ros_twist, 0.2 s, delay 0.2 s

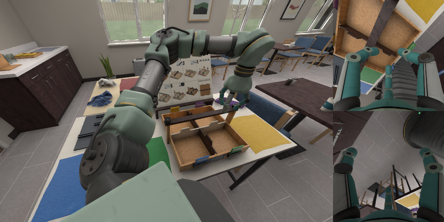R 335 -407 241, 0 0 -100, 0 100 0, 142, tips 0 -82 147, 71 41 147, -71 41 147. L 511 263 238, 0 0 -100, 72 -69 0, 50, tips 0 33 146, 29 -16 147, -29 -16 146. Base. Head 58 40. Camera 70 71 548, 40 65 -64, 85 -53 0

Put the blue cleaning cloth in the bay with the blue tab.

right_twist: {linear: {x: 0.000, y: 0.000, z: 0.000}, angular: {x: 0.00, y: 0.00, z: 0.00}}
right_gripper: {position: 0.142}
right_thumb: {thumb_x: 0.000, thumb_y: 0.000, thumb_z: 0.000}
right_index: {index_x: 0.000, index_y: 0.000, index_z: 0.000}
right_middle: {middle_x: 0.000, middle_y: 0.000, middle_z: 0.000}
left_twist: {linear: {x: -0.115, y: -0.023, z: -0.003}, angular: {x: 0.01, y: -0.01, z: 0.66}}
left_gripper: {position: 0.050}
left_thumb: {thumb_x: 0.000, thumb_y: 0.000, thumb_z: 0.000}
left_index: {index_x: 0.000, index_y: 0.000, index_z: 0.000}
left_middle: {middle_x: 0.000, middle_y: 0.000, middle_z: 0.000}
cmd_vel: {linear: {x: 0.000, y: 0.000}, angular: {z: 0.00}}
head: {pan: 0.00, tilt: 0.00}
